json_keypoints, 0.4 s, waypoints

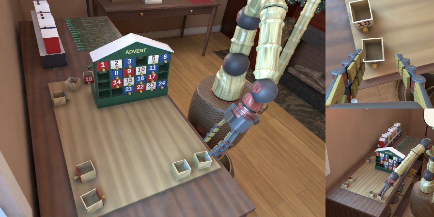R 489 210 104, 36 -23 -90, -51 -86 1, 59. Camera 1095 444 778, -58 -48 -65, -70 70 11
{"arm": {"points": [445.6, 237.4, 212.1, 509.1, 244.5, 103.1, 468.9, 176.2, 104.0]}}

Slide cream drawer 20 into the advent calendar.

{"arm": {"points": [447.4, 250.9, 207.6, 511.0, 261.4, 98.9, 473.2, 191.8, 98.9]}}
